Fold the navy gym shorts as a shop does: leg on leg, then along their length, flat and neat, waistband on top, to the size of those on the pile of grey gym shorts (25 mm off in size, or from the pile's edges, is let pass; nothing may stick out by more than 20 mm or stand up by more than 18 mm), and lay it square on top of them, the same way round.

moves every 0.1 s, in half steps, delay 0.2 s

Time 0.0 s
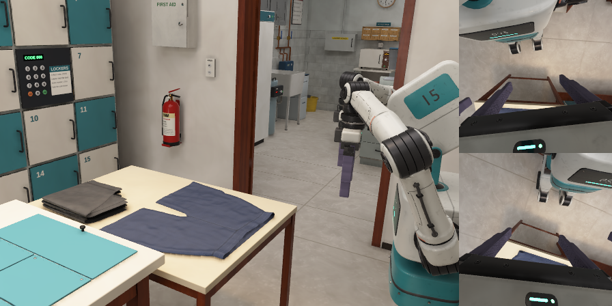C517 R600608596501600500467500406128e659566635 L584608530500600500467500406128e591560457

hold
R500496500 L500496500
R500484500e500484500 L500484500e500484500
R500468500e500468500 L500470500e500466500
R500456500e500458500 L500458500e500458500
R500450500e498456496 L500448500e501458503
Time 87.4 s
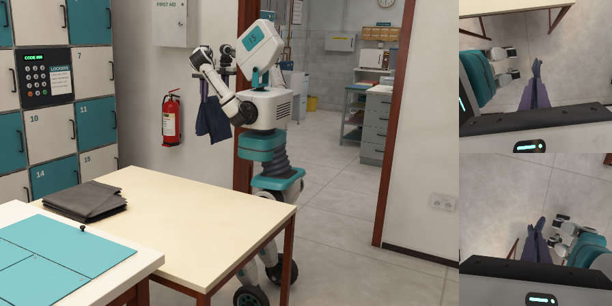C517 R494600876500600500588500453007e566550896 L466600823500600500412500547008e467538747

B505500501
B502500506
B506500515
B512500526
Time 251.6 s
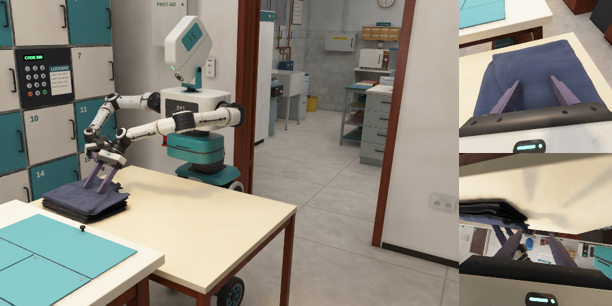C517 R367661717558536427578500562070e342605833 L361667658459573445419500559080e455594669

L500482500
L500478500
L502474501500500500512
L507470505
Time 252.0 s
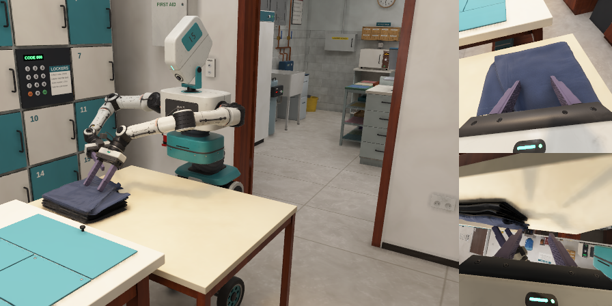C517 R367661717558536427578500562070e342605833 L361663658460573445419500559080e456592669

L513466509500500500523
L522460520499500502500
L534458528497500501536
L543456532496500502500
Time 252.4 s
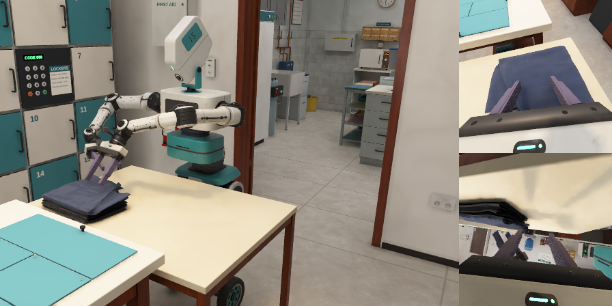C517 R367661717558536427578500562070e342605833 L363658659459573445420500559080e457589668

L548454536498500503511
L546456532499498502500
L544458528498498499500
L542462524498500499500
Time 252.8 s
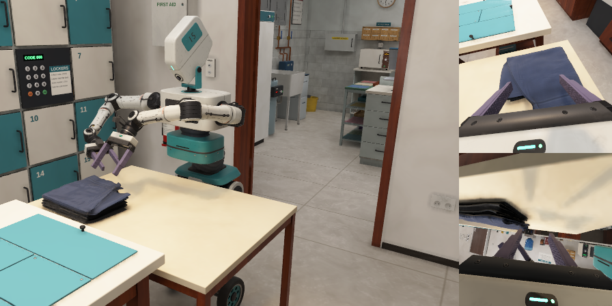C517 R367661717558536427578500562070e342605833 L373646667457571444420499560127e462582666

L541464519
L540466516
L541466514499498502500
L540468513e524472497
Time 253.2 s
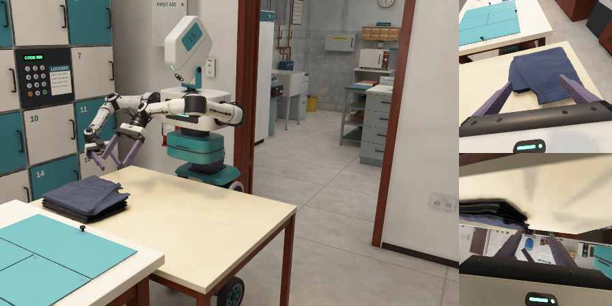C517 R367661717558536427578500562070e342605833 L382638672457570443420500560127e467576664

L538474509498500499500
L523484506
hold
hold
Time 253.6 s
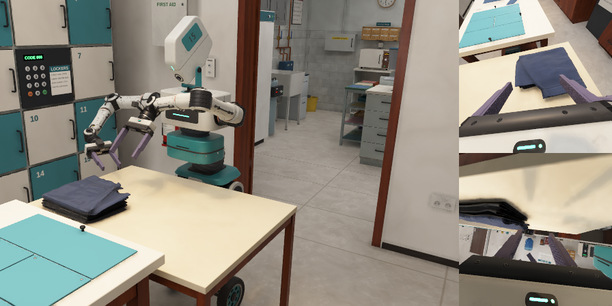C517 R367661717558536427578500562070e342605833 L391632674457569442420500559127e472570663

hold
R493490510502500501514
R484478520505500503529
R478470524507500505500
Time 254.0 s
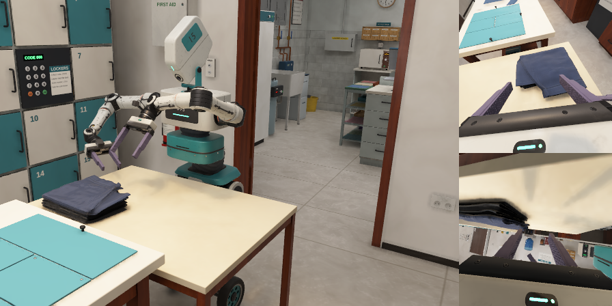C517 R367661717558536427578500562070e342605833 L391631675457569442419500559127e473570663

R477468526507498505540
R477464526508498506522
R476460527507500507517
R476458525507500507500
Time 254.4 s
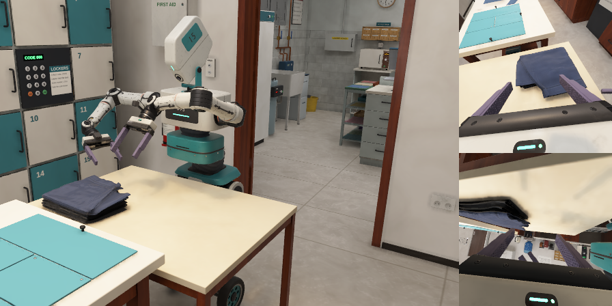C517 R362654723557542429578500563114e344598837 L391631675458569442419500559127e473570663

R475458522508500506500
R475456522508500506500e513480514
R476454520508500506500e513486516
R479456517508500506500e509486508
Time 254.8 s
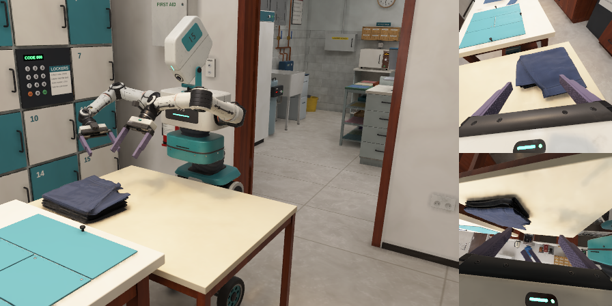C517 R357646727555548432578500562128e347591840 L391631675458569442419500559127e473570663

R480458515507500505500e507488507
R483462515507500505500
R485464511504500505500
R492480504503500502500
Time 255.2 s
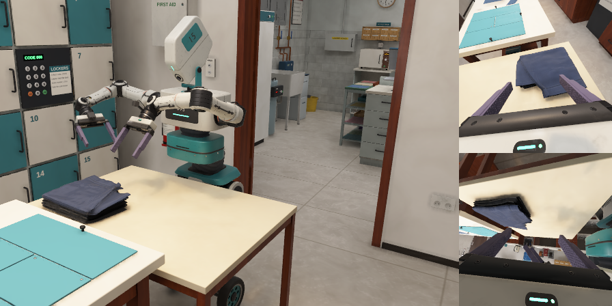C517 R352636731552555435578500562128e349587843 L391631675458569442419500559127e473570663

R497494501
hold
hold
hold
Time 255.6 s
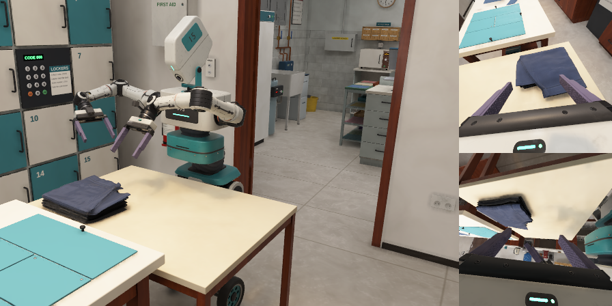C517 R350631733551558436578500562128e350587843 L391631675458569442419500559127e473570663

hold
hold
hold
hold
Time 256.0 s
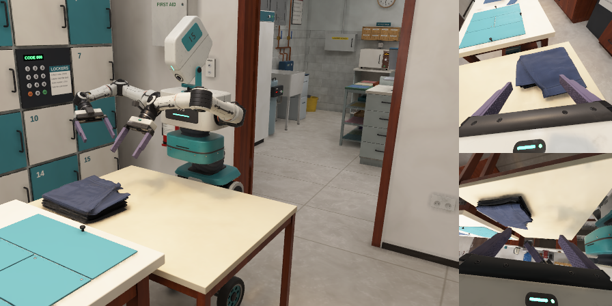C517 R350631733551558436578500562128e350587843 L391631675458569442419500559127e473570663

hold
hold
hold
hold
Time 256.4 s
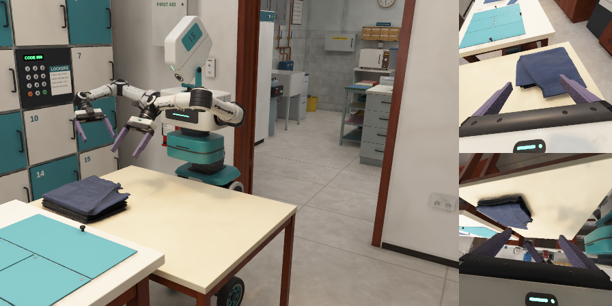C517 R350631733551557436578500562128e350587843 L391631675457569442419500559127e473570663

done
